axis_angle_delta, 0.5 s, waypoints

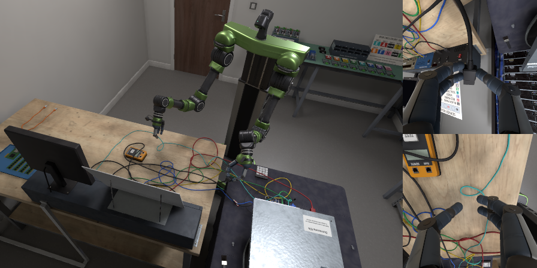R 659 -298 989, 0 0 -100, -94 -35 0, 26, tips 0 -22 146, 12 21 147, -12 21 146. L 702 277 1072, 73 -15 -66, 18 98 -2, 19, tips 0 18 145, 12 -18 146, -12 -18 146. Base. Camera 1433 496 2107, -61 -36 -70, -58 81 8

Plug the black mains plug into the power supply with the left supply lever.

right position: 0.0 0.0 0.0; gripper: 2.6; thumb: 0.0 0.0 0.0; index: 0.0 0.0 0.0; middle: 0.0 0.0 0.0
left position: -1.8 3.9 0.0; rotation: 0.97 0.24 0.09 0.2; gripper: 0.4; thumb: 0.0 -3.0 -1.5; index: 0.0 2.8 -1.4; middle: 0.0 2.7 -1.3
base: 1.6 -3.4 0.3
